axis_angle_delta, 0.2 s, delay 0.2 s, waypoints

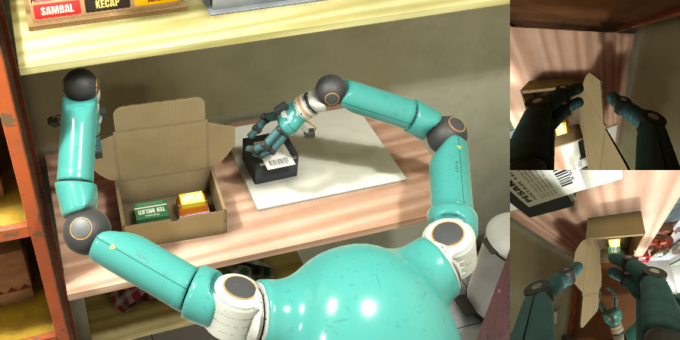R 556 29 1062, 26 68 -68, -96 28 -9, 36, tips 0 -26 146, 12 27 147, -12 26 147. L 627 404 1098, 36 -5 -93, 93 -9 36, 33, tips 0 26 145, 12 -24 146, -12 -24 146. Base. Camera -741 518 2194, 70 -27 -66, -34 -94 2

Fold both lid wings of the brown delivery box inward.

right position: 5.4 0.2 0.0; rotation: 0.56 -0.30 0.77 4.9; gripper: 3.3; thumb: 0.0 0.0 0.0; index: 0.0 -0.3 -0.1; middle: 0.0 -0.3 -0.1
left position: 1.8 -0.2 0.2; rotation: 0.37 0.92 0.10 3.2; gripper: 3.3; thumb: 0.0 0.0 0.0; index: 0.0 0.0 0.0; middle: 0.0 0.0 0.0
base: 0.0 0.0 0.0
